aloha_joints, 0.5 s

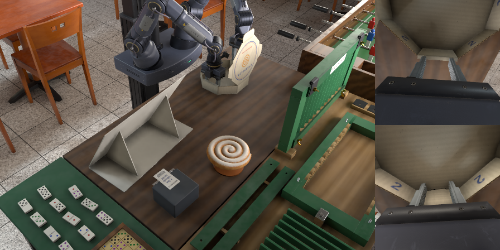R joints -17 39 0 99 -27 52 -56, 467 -106 15, 0 -3 -100, 100 3 0, 50. L joints -11 32 6 98 -26 58 -57, 463 118 62, 0 -2 -100, -100 -2 0, 50. Torso joints 417. Base. Camera 1296 -1232 1046, -49 55 -68, 75 66 0
[-0.196, 0.565, 0.110, 1.716, -0.447, 1.006, -0.992, 0.46, -0.289, 0.682, -0.002, 1.724, -0.471, 0.900, -0.984, 0.45, 0.417, 0.000, 0.000, 0.000]

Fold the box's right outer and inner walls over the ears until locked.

[-0.196, 0.580, 0.097, 1.730, -0.467, 0.986, -0.983, 0.46, -0.296, 0.663, 0.017, 1.706, -0.448, 0.935, -0.989, 0.45, 0.416, 0.000, 0.000, 0.000]
